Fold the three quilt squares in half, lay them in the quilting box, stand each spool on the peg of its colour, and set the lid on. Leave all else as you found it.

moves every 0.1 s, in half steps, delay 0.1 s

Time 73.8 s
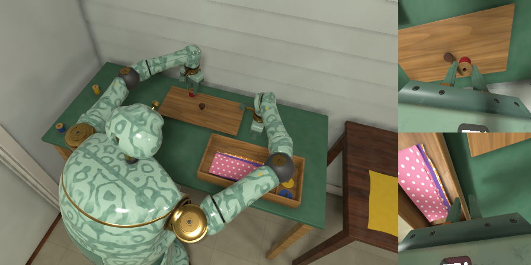C554 R576735409500600500539500592020e577677331 L509732475500600500428500570032e448684445

B498430454
B498431455
B498432456
B498436458
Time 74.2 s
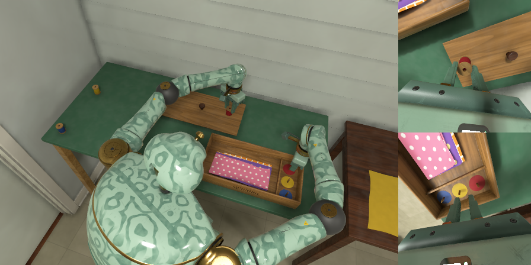C554 R610735369500600500551500586020e600677292 L553732444500600500439500579032e488684422

B499440461
B499445464
B499450467
B499457471
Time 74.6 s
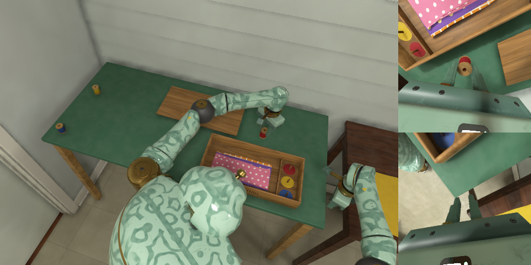C554 R634735332500600500561500579020e614677258 L586732413500600500448500585032e518684400

B500464477
B500471481
B500480487
B500489492
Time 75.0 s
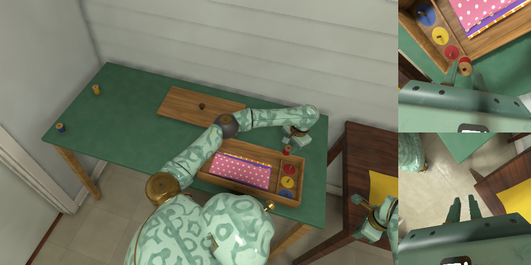C554 R646735309500600500566500575020e620677240 L603731394500600500454500589032e532684387

hold
hold
hold
hold
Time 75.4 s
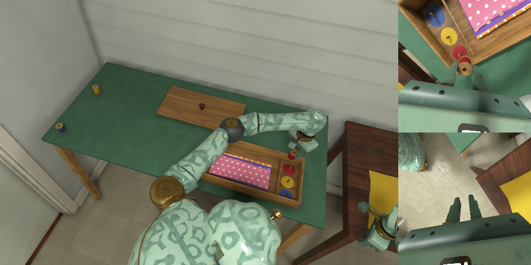C554 R647735307500600500567500575020e621677238 L605732392500600500455500589032e533684386

hold
hold
L506518492
L515536484
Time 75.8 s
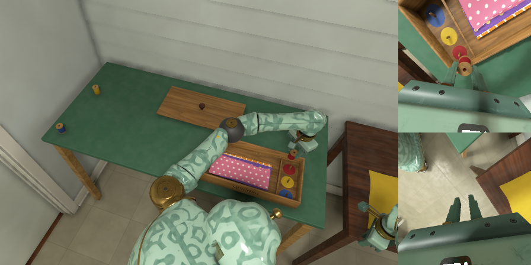C554 R647735307500600500567500574020e621677238 L605732391500600500455500589032e534685386

L517550484
L512554489
L505548495
L502538498
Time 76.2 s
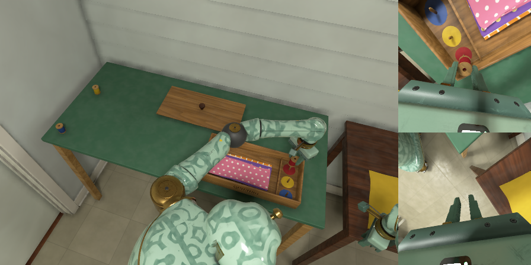C554 R647735307500600500567500574020e621677239 L608742389500600500455500589032e536690384

L499544496
L502550498
L500528500
L498514498
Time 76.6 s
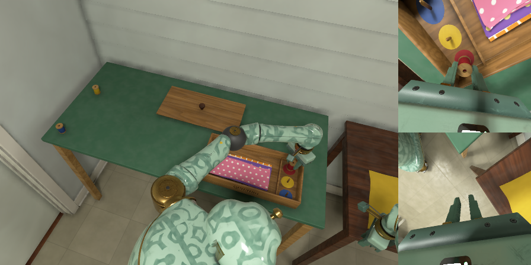C554 R648735307500600500567500574020e621677238 L609750388500600500455500589032e536695384

hold
L498504500
hold
hold
L500498500500500500500
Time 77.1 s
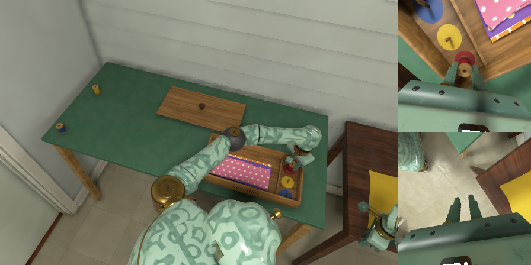C554 R647735307500600500567500574020e621677238 L609752388501600500455500589031e536695384

hold
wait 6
L500500500500500500510
L498500500
L498502498
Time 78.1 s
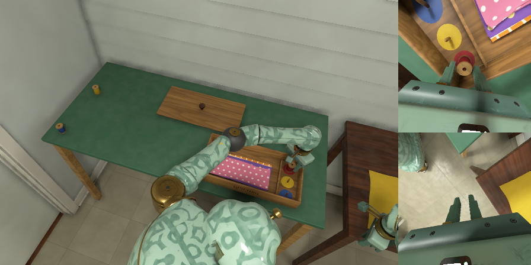C554 R647735307500600500567500574020e621677238 L609752388500600500455500589041e536695384

hold
hold
hold
L498494500
L498484500
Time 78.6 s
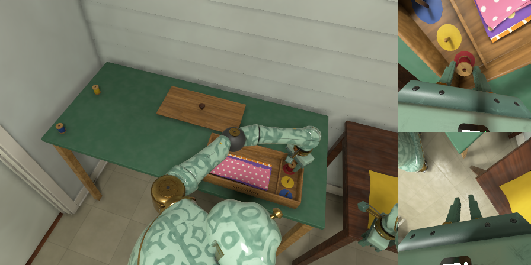C554 R647735307500600500567500574020e621677238 L608752388500600500455500589041e536695384

L498472498
L498452498
L497436505500502500504
L489434517500506500500
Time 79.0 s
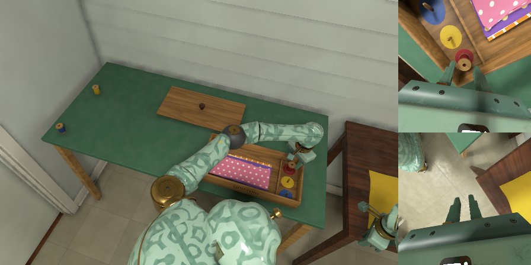C554 R647735307500600500567500574020e621677238 L608744388501600500455500589041e536692385

L480442531500512500507
L470456550500518502500
L464470559500522502503
L470482550500518500500
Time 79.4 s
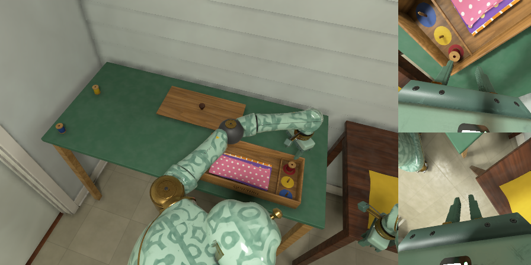C554 R647735307500600500567500574020e621677238 L603733398500600500466500594056e532687388

L481488533500512500500
L491494514500506500500
hold
hold
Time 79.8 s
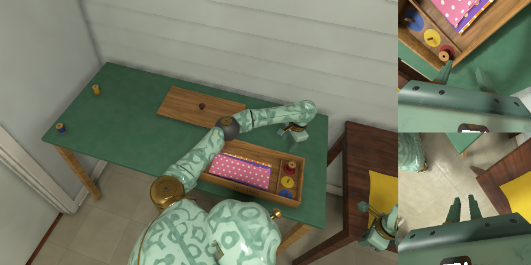C554 R647735307500600500567500574020e621677238 L600732403500600500472500596056e530686389

hold
hold
hold
L500498498
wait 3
B501502503
B502507509
B504513519
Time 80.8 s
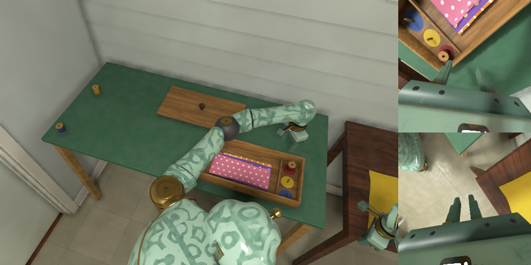C554 R647735309500600500566499575020e621677241 L599731404500600500471500596056e528686391

B505520529
B507526537
B508533545
B510538553
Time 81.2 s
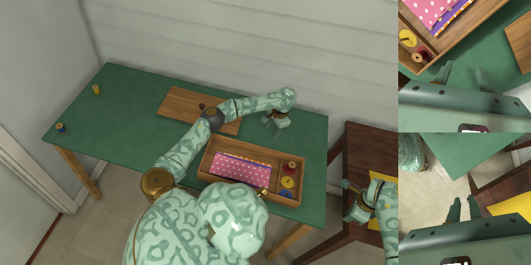C554 R637735336500600500558500582020e619677266 L580732426500600500461500592056e511686405

B511543561
B511548567
B512552572
L496498499 B512553575
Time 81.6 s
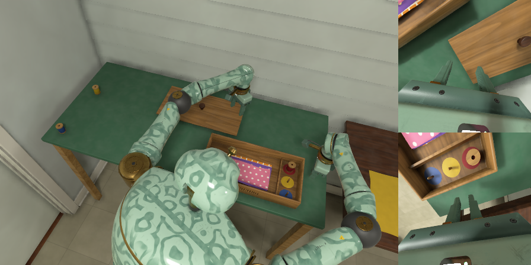C554 R612735384500600500541500591020e608677310 L538732460500600500444500583056e475686426

B512555578
B513556579
B513557579
B513557580
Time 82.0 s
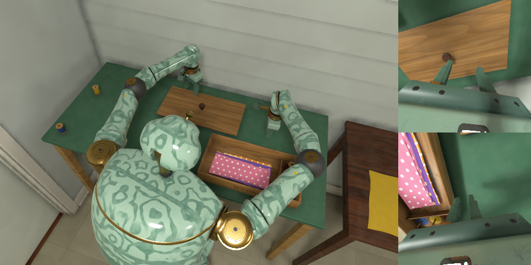C554 R571735432500600500518500598020e584677360 L482732490500600500426500567056e428686442

B512555577
B512553573
B512550569
B511545563
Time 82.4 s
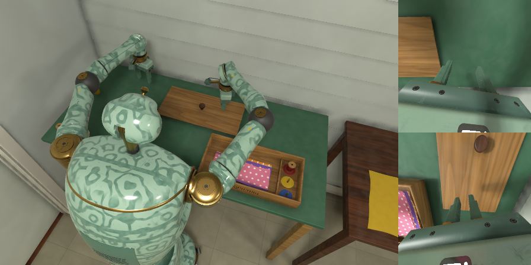C554 R523735468500600500496500600020e551677401 L422732505501600500413501549056e381686446

B510541558
B509535550
B508530543
B506524534
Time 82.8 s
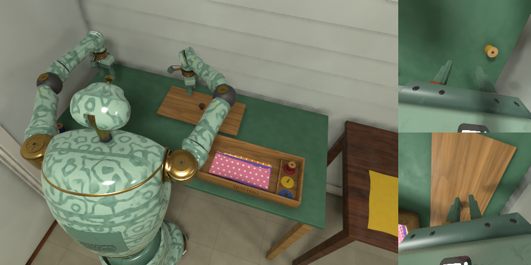C554 R485735487500600500481500598020e524677424 L380732507501600500406501535056e348686443

B505518524
B503510514
hold
hold
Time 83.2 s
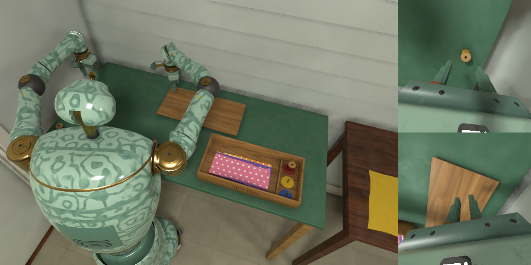C554 R472735491500600500476500597020e514677431 L367732506501600500405501531056e338686441

hold
hold
L498502498
L498516500
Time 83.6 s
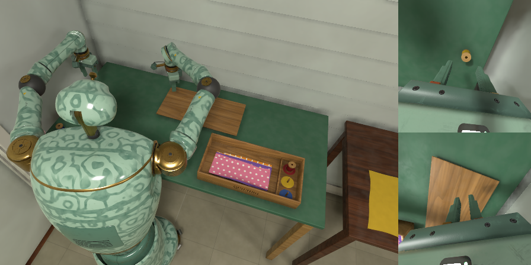C554 R473735491500600500476500597020e514677431 L367732506500600500405500531056e338686441

L497536503
L495558505
L493570506
L495566503
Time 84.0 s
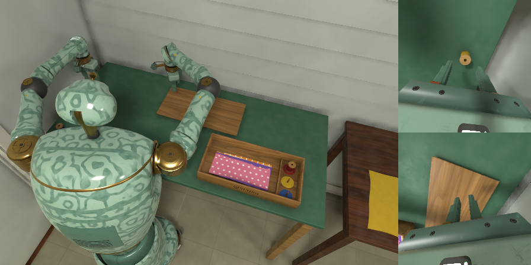C554 R473735491500600500476500597020e514677431 L366743507500600500405500531056e338693441

L498556500
L500542498
L500528498
L502514498
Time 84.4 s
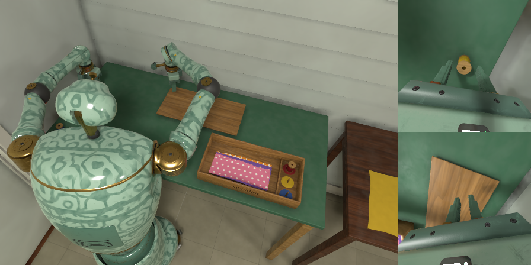C554 R473735491500600500476500597020e514677431 L366753508500600500405500531056e338698441

hold
hold
L500498500500500500460
L500498500500500500460
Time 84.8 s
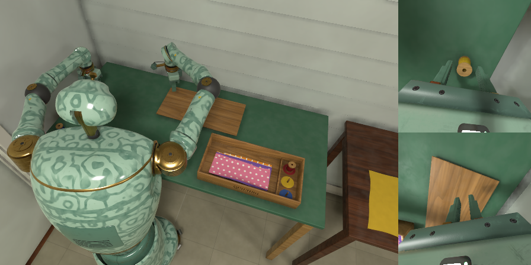C554 R473735491500600500476500597020e514677431 L366754508500600500405500531048e338698441

L500498498500500500460
L500498498500500500490
L500498498500500500490
L500498498500500500490
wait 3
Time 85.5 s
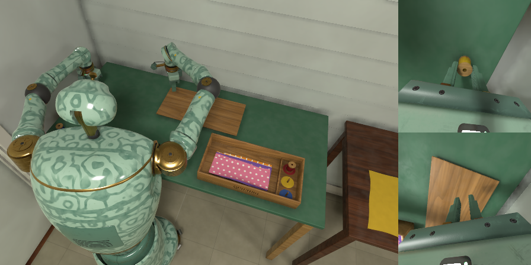C554 R473735491500600500476500597020e514677431 L366754507500600500405500531031e338698441

hold
R491498498500502500500 L500486500
R479496499500504500506 L500470500
R463496500500506500500 L502448498
R451496499500508500503 L505434493
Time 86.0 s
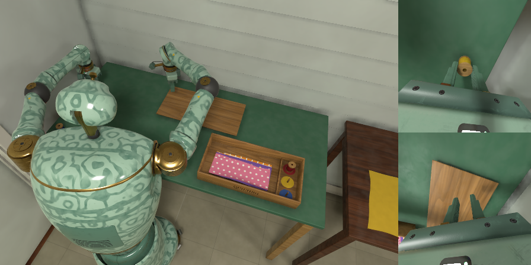C554 R469735491500600500479500598026e511677432 L366748508500600500405500531031e338695441

R442494499500510500500 L511434477
R438494500500510500505 L519448459
R436494500500510500500 L532466435
R437494502502510500504 L543482418
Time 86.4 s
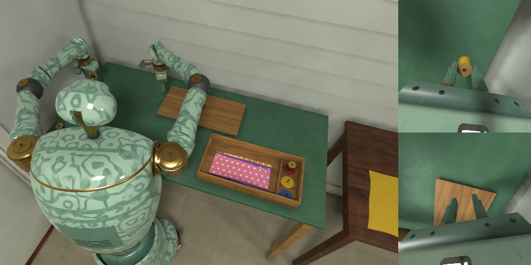C554 R456734491500600500486500599034e502677435 L370737500500600501405500531031e332690439

R437494502502510500500 L548490407
R438494500500510500504 L550492406
R438494500500510502500 L550492406
R438494500500512502504 L550492406
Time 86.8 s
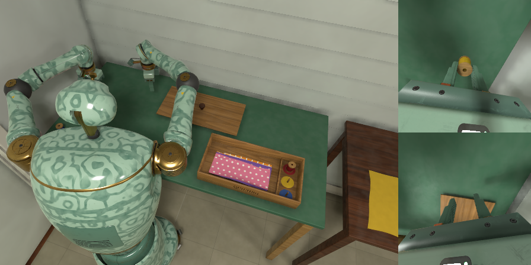C554 R442733492500600500494500600042e491677437 L381735481500600501405500531031e325687435

R438496500500510500500 L550492406
R436496500502510500505 L550492404
R439494502502510500500 L548492407
R439494502500510500504 L549492409
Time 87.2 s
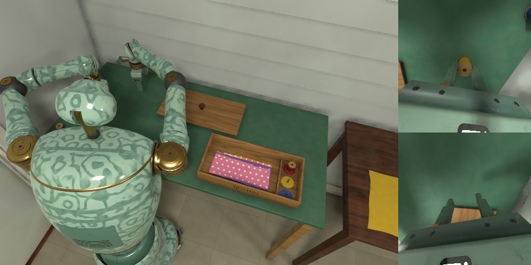C554 R429732492500600500501500600051e478678438 L391733461500600501405500531031e324682434

R441494501500510500500 L549492409
R443496501502510500500 L546492416
R459496499502508502500 L535494437500500500500
R473496500 L523496458
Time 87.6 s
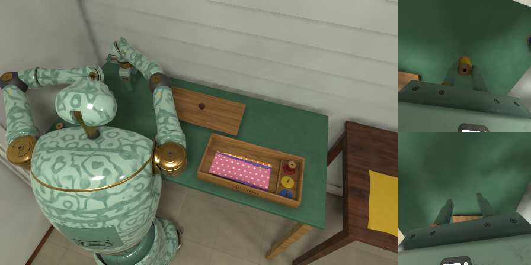C554 R418732492500600500509500600055e465679436 L400732445500600501405500531031e328677435

L514498478
R496498499500500500500
hold
hold
